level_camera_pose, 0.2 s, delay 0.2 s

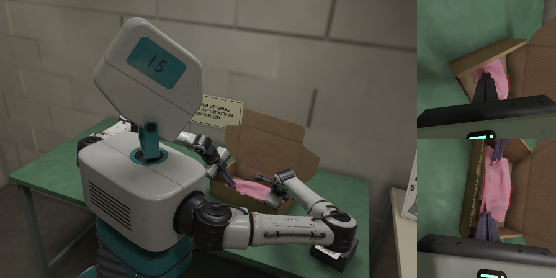R 292 844 1086, 2 82 58, 49 -51 71, 2. L 141 846 1204, 52 83 20, 56 -51 66, 2. Camera 901, 2 47 88, 100 -5 0
R573711521502582558549449571002 L535711551552583520556449566002

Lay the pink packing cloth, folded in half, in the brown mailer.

R573712521501583556550451572003 L535712550550585518559451565003
